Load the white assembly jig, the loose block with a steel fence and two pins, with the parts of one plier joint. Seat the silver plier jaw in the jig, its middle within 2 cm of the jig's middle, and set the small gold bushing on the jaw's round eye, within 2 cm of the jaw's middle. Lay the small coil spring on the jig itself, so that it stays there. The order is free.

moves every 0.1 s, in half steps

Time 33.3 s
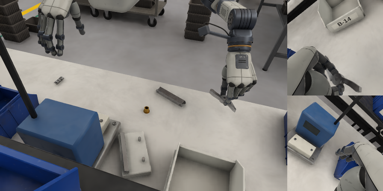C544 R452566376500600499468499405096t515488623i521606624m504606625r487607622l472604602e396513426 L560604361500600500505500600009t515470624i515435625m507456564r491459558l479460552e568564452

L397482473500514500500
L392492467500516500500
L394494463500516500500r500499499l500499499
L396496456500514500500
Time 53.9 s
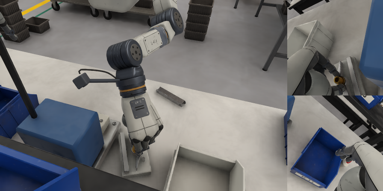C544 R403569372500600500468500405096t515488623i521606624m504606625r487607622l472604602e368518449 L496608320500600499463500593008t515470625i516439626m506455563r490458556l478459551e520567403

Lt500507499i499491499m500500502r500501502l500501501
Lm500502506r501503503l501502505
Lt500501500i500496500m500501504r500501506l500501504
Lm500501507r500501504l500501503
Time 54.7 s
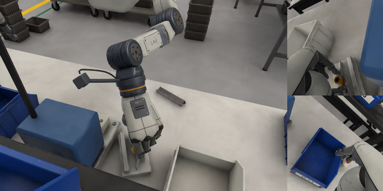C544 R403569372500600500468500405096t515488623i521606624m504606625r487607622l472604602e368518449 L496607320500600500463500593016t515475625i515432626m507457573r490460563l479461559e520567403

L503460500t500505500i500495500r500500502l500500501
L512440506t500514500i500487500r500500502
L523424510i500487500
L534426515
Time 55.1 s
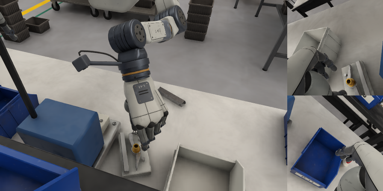C544 R403569372500600500468500405096t515488623i521606624m504606625r487607622l472604602e368518449 L499595321500600499463501593031t515485625i515421626m507457574r490460566l478461559e523565402

L540436517
L534456515e534488502
L523470510
L511486504500500500500
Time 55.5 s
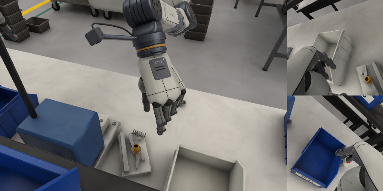C544 R403569372500600500468500405096t515488623i521606624m504606625r487607622l472604602e368518449 L506584324500600499463501593036t515488625i515418626m507457574r490460566l478461559e529562402

hold
hold
L502500499
hold
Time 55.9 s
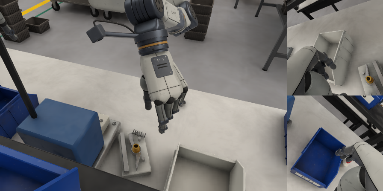C544 R403569372500600500468500405096t515488623i521606624m504606625r487607622l472604602e368518449 L506584324500600499463501593036t515488625i515418626m507457574r490460566l478461559e530562402

L500500500
hold
hold
hold
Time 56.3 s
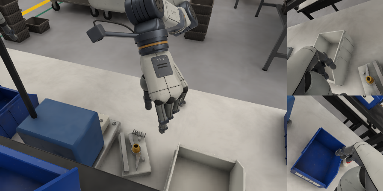C544 R403569372500600500468500405096t515488623i521606624m504606625r487607622l472604602e368518449 L506584324500600499463501593036t515488625i515418626m507457574r490460566l478461559e530562402

done
